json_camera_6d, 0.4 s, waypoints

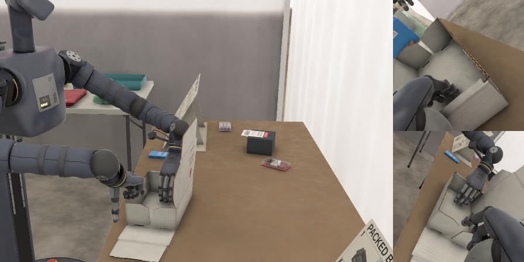R -199 206 1243, 3 89 45, 28 -44 85, 71, tips 15 -12 123, 15 106 124, 7 44 75, -10 40 66, -22 39 60. L -100 211 1576, 0 94 35, 26 -34 90, 96, tips 15 10 124, 21 -103 125, 4 -104 125, -12 -105 121, -27 -99 105. Base. Camera 1516, 1 -94 -33
{"right": {"position": [-0.199, 0.206, 1.243], "rotation": [-0.959, -0.103, 0.264, 0.282, -0.443, 0.851], "gripper": 0.071, "thumb": [0.015, -0.012, 0.123], "index": [0.015, 0.106, 0.124], "middle": [0.007, 0.044, 0.075], "ring": [-0.010, 0.040, 0.066], "little": [-0.022, 0.039, 0.060]}, "left": {"position": [-0.100, 0.211, 1.576], "rotation": [-0.965, -0.089, 0.248, 0.264, -0.337, 0.904], "gripper": 0.096, "thumb": [0.015, 0.010, 0.124], "index": [0.021, -0.103, 0.125], "middle": [0.004, -0.104, 0.125], "ring": [-0.012, -0.105, 0.121], "little": [-0.027, -0.099, 0.105]}, "base": [0.000, 0.000, 0.000]}

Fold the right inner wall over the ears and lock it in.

{"right": {"position": [-0.203, 0.248, 1.231], "rotation": [-0.971, -0.091, 0.222, 0.239, -0.452, 0.859], "gripper": 0.049, "thumb": [0.015, 0.005, 0.121], "index": [0.015, 0.091, 0.124], "middle": [0.006, 0.043, 0.075], "ring": [-0.010, 0.040, 0.066], "little": [-0.021, 0.039, 0.060]}, "left": {"position": [-0.100, 0.217, 1.580], "rotation": [-0.964, -0.098, 0.247, 0.265, -0.358, 0.895], "gripper": 0.096, "thumb": [0.015, 0.010, 0.124], "index": [0.021, -0.103, 0.125], "middle": [0.004, -0.103, 0.127], "ring": [-0.012, -0.105, 0.121], "little": [-0.028, -0.103, 0.103]}, "base": [0.000, 0.000, 0.000]}
